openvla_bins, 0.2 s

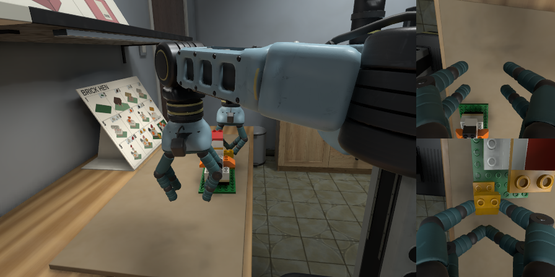R 65 32 797, -2 97 26, -100 -4 8, 24, tips 19 -18 129, 19 22 131, -19 4 125, -19 -5 125. L -31 92 471, 4 94 33, -100 1 9, 44, tips 18 30 131, 19 -30 131, -19 -30 131, -19 30 131. Base. Camera 1157, -4 -95 -32

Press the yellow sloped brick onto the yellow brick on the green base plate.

128 128 128 128 128 128 20 128 128 128 128 128 128 128 128 128 128 128 128 127 134 126 128 128 128 100 128 128 128 128 128 128 128 128 128 128 128 128 128 128 128
